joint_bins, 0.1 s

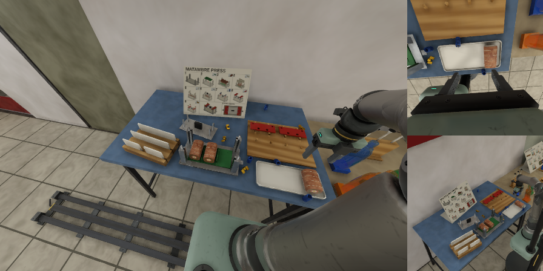R joints 48 0 17 117 -1 65 -30, 354 -188 1019, -4 0 -100, -1 -100 0, 76. Torso joints 441. Base. Head 12 50. Camera 8 167 1449, 63 14 -76, 22 -98 0

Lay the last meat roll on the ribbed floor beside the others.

132 133 122 125 128 124 118 176 128 128 128 128 128 128
